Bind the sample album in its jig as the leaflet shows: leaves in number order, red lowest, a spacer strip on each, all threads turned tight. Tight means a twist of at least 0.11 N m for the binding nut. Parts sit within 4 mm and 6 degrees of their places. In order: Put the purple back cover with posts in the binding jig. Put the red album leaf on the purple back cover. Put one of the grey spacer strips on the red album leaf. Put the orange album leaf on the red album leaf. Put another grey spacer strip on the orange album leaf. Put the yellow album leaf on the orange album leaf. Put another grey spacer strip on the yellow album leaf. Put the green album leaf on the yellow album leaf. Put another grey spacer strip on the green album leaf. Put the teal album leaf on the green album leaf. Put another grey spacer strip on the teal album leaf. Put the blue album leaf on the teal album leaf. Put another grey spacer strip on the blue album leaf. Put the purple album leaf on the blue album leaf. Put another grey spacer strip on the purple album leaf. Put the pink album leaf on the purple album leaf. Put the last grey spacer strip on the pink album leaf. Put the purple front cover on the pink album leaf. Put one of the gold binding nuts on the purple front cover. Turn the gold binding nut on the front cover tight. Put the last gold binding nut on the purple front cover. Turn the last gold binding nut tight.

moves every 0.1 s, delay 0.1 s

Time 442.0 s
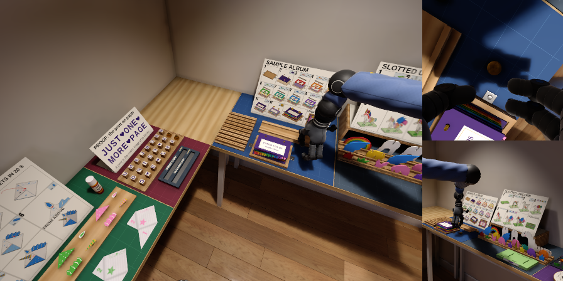C550 R603691397499600501505501400038t500468659i515529660m485528660e663572312

Rt500502500m500501500
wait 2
R505507500
R511516500
R513519500
R511518500500500500500
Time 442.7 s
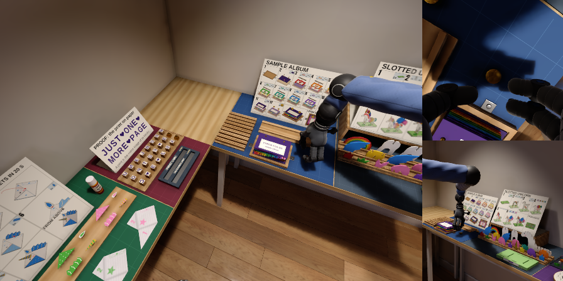C550 R608697397499600500505501400037t500470659i515529660m485529660e663575311

R506518499
R501517499
R498512500
R499507499
R500503499
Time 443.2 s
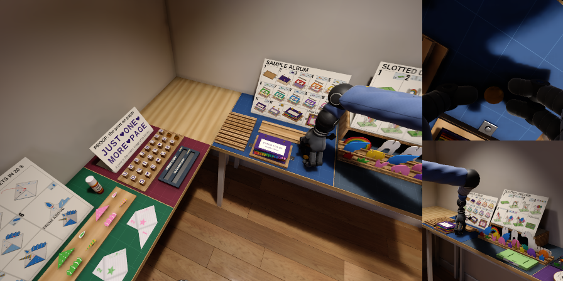C550 R609705398499600500505500400037t500470659i515529660m485529660e662579312

hold
hold
Rt500504500i500497501m500496501
Rt500512500i500489501m500489501
Ri500489501m500489501
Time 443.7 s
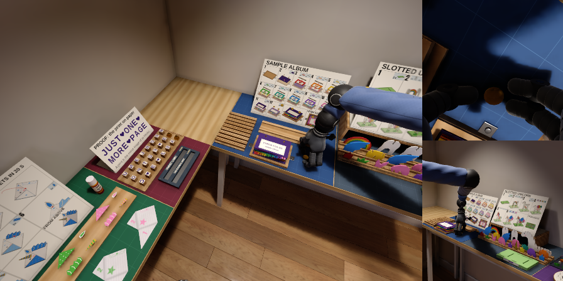C550 R609705398499600500505500400029t500474659i515525660m485525660e662579312

Rt500509500i500490500m500490500
R499501499t500497500i500501500m500500499
Rt500498499i500501499m500500499
Rm500500499
Rt500502499i500499500m500498500
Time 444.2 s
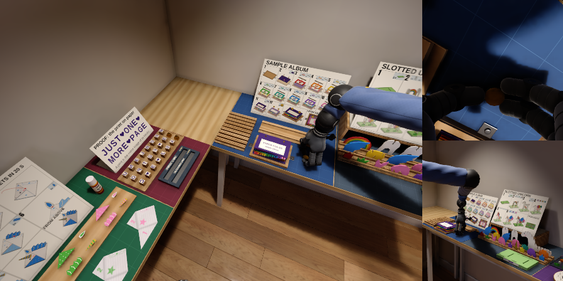C550 R609705398499600500505500400019t500479657i515519659m485520659e662579312

hold
Ri500498501
Rm500497500
hold
R499498500t500502500
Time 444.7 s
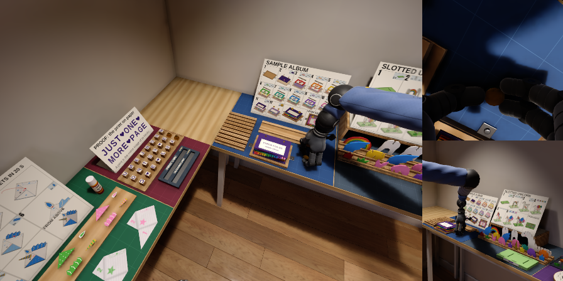C550 R609705397499600500505500400017t500479657i515518659m485519659e662579312

R499495500
R499489499i500498500
R499481499500497499500t500503499i500497499m500497499
R497474500500488499500
R494470503500479500500
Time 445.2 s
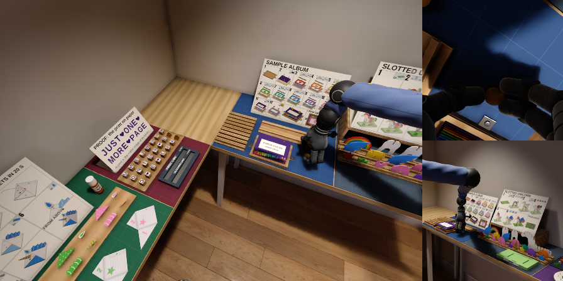C550 R609698397500600500513500401016t500480658i515518660m485519660e663575311

R488468506500467500500m500497499e496480509
R480469509500457500500e490479517
R470473514500454499500e483483524
R464478517500453499500e479486527
R458484518500453500500
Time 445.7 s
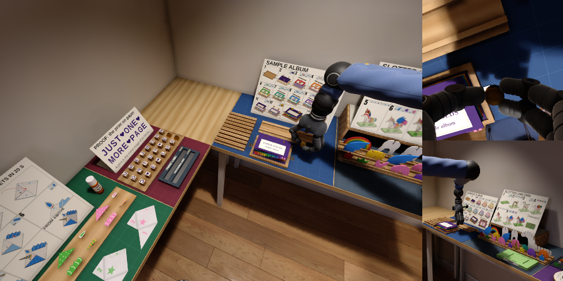C550 R597684404500600501579501439016t500480658i515518660m485519660e657565321

R455490519499453500500e470490532
R456496518499454500500e464479537
R458500518500456500500e464479535
R461504515500457500500
R465507512500459500500
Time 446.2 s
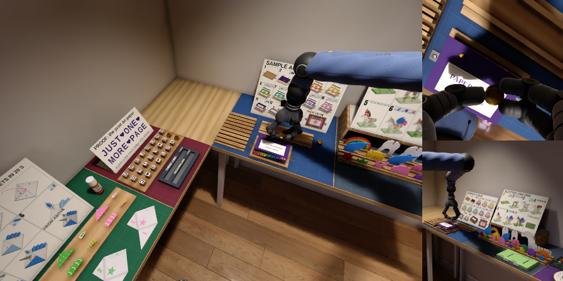C550 R574684415500600499598500521016t500480658i515518660m485519660e639557339

R475506510500469500500
R485505505500481500500
R493502501500491500500
hold
R499498499
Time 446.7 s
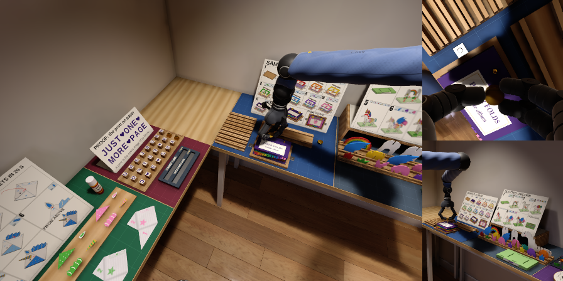C550 R567686418500600499585500553016t500480658i515518660m485518660e632556344

R499498499501500500500
hold
hold
R496502504500498500500t500503499i500497498m500496499
R493506508500497500500t500505498i500496498m500495498
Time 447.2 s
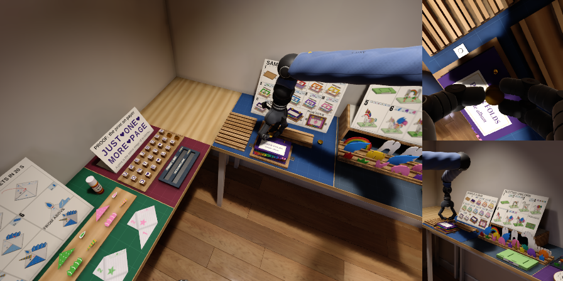C550 R566687419500600500584500554016t500480658i515518660m485518660e631557345

R492508510500496500500
R493506510500496500500i500495498m500495498
R495505505
R498505500
R500504498t500505498
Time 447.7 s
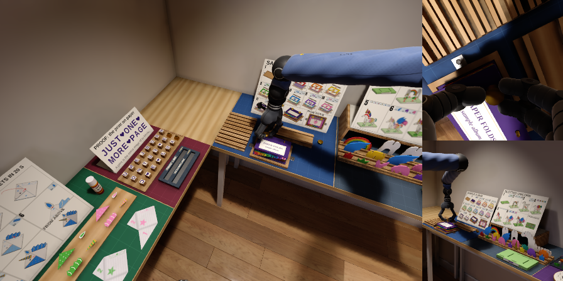C550 R564691422500600499582501558015t500480658i515517659m485518660e627559347

R500502499
R499502499
R498502499500503500500
R498501500500521500500
R498501500501539500500
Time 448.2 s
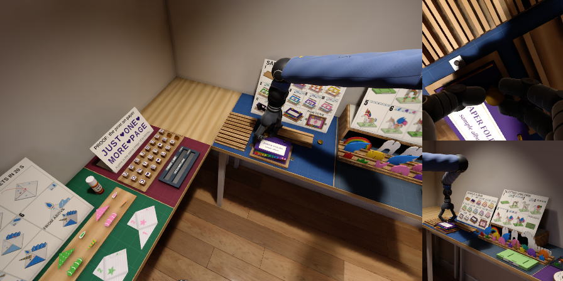C550 R564693423500600499589501546015t500480658i515517659m485518660e627561347

R498500501501547500500
R499500501500550500500
R499500501500550500500
R499500501500549500500
R499500501500549500500e499515499
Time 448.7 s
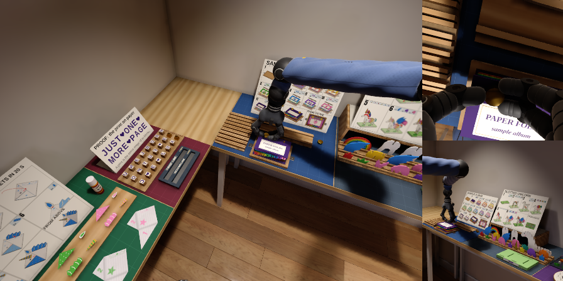C550 R564693424499600500591501458015t500480658i515517659m485518660e629570345

R499500501500550500500
R500499501500550499500
R500500501500549499500
R500499501500549500500
R500499500501549500500
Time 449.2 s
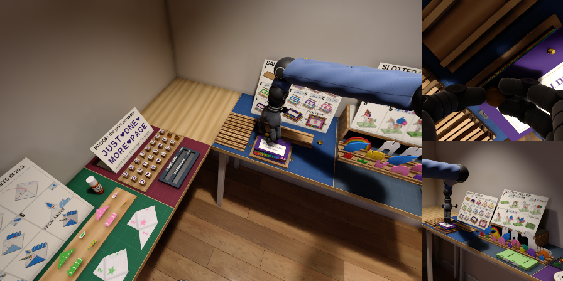C550 R565693424499600500520500402014t500481657i515517659m485518660e630578344

R500499500501549500500e499513499
R500500500500550500500
R500499500500550500500
R500499500500549500500
R500499499500548500500
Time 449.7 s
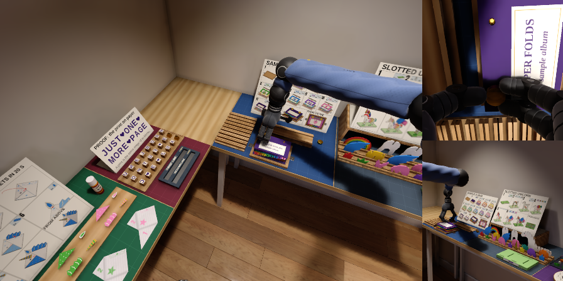C550 R565693424500600501433500426014t500481657i515518659m485518660e631584342

R500499499500548500500e498508500
R500499499500548500500
R500499499500548500500
R500499499500547500500
R499499499500547500500
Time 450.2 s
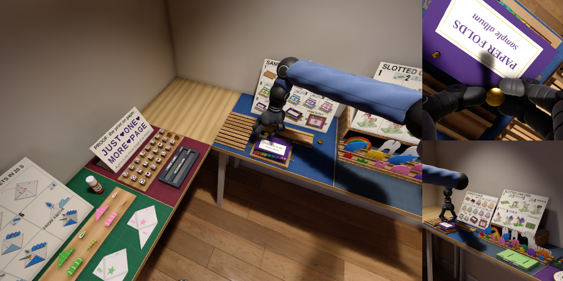C550 R565693423500600501400500506014t500481657i515518659m485518660e631589340

R499499499500548500500e497504501
R499499499500548500500
R499498499500547500500e497501502
R499498499500547500500e498498502
R499498500500547500500e498500501
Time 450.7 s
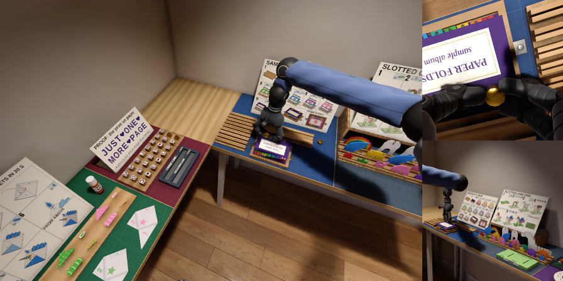C550 R565693422501600500443500582014t500480658i515517659m485517660e631590340

R498499499500547500500e498501501
R498499499500548500500e498501501
R498498500500548500500e498501501
R498498500501547500500e498501501
R498499500501546500500e499502500
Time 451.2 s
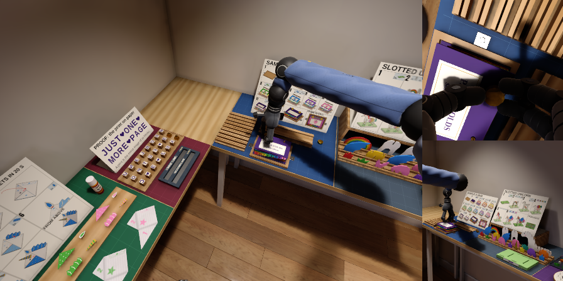C550 R564693422501600500529500596014t500480658i515517659m485517660e630590341

R498499500500542501500e498502501
R499498500500525500500
R499498500
hold
hold
